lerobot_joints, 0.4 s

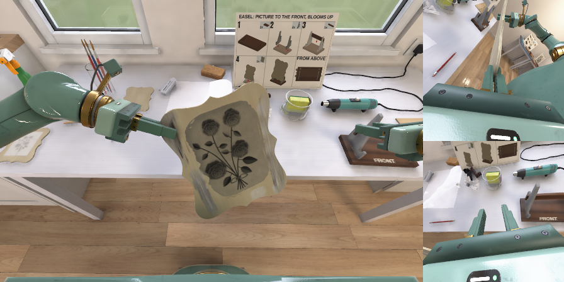R joints 114 102 -121 136 55 -46 -122, 442 -385 229, 76 11 -64, 14 -99 -1, 36. L joints 55 58 -54 121 -73 58 -35, 390 84 280, -7 -93 -37, -82 -16 55, 4. Torso joints 317. Base. Head 0 54. Camera 147 0 583, 59 0 -81, 0 -100 0
{"right_j1.pos": 113.8, "right_j2.pos": 101.5, "right_j3.pos": -121.0, "right_j4.pos": 135.6, "right_j5.pos": 55.3, "right_j6.pos": -46.4, "right_j7.pos": -122.2, "right_grip.pos": 33, "left_j1.pos": 55.3, "left_j2.pos": 58.1, "left_j3.pos": -54.5, "left_j4.pos": 121.1, "left_j5.pos": -73.3, "left_j6.pos": 57.8, "left_j7.pos": -35.3, "left_grip.pos": 4, "t1.pos": 316.6, "forward.pos": 0.0, "left.pos": 0.0, "turn_left.pos": 0.0, "pan.pos": -0.1, "tilt.pos": 54.1}

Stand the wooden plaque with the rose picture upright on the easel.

{"right_j1.pos": 113.8, "right_j2.pos": 101.6, "right_j3.pos": -121.0, "right_j4.pos": 135.6, "right_j5.pos": 55.4, "right_j6.pos": -46.2, "right_j7.pos": -122.4, "right_grip.pos": 33, "left_j1.pos": 72.7, "left_j2.pos": 43.3, "left_j3.pos": -61.7, "left_j4.pos": 119.3, "left_j5.pos": -86.8, "left_j6.pos": 66.7, "left_j7.pos": -28.4, "left_grip.pos": 0, "t1.pos": 316.6, "forward.pos": -0.1, "left.pos": 0.0, "turn_left.pos": 0.0, "pan.pos": -0.2, "tilt.pos": 54.0}
